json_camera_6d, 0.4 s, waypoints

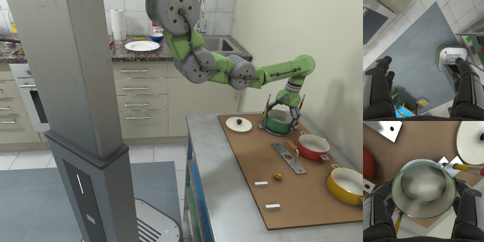R 434 -3 1056, -12 83 55, -72 -45 52, 104, tips 19 -60 148, 18 60 148, -18 61 148, -18 -60 148. L -463 -338 1261, -3 83 56, 83 33 -44, 126, tips 18 74 147, 18 -74 147, -18 -74 147, -18 74 147. Base. Camera 629, 3 -83 -56
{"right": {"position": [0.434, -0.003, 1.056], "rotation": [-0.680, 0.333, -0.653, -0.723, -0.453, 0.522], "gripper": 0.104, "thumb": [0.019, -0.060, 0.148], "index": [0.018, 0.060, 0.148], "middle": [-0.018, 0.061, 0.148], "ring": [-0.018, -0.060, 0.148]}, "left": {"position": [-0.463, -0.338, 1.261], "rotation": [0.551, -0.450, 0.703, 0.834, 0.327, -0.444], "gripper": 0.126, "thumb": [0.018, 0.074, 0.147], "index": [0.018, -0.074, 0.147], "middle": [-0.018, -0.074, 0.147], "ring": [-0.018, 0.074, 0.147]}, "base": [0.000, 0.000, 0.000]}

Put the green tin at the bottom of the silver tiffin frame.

{"right": {"position": [0.433, 0.000, 1.058], "rotation": [-0.680, 0.383, -0.626, -0.732, -0.407, 0.547], "gripper": 0.089, "thumb": [0.017, -0.045, 0.150], "index": [0.020, 0.034, 0.150], "middle": [-0.016, 0.032, 0.149], "ring": [-0.016, -0.031, 0.149]}, "left": {"position": [-0.462, -0.338, 1.261], "rotation": [0.551, -0.451, 0.703, 0.834, 0.327, -0.444], "gripper": 0.126, "thumb": [0.018, 0.074, 0.147], "index": [0.018, -0.074, 0.147], "middle": [-0.018, -0.074, 0.147], "ring": [-0.018, 0.074, 0.147]}, "base": [0.000, 0.000, 0.001]}
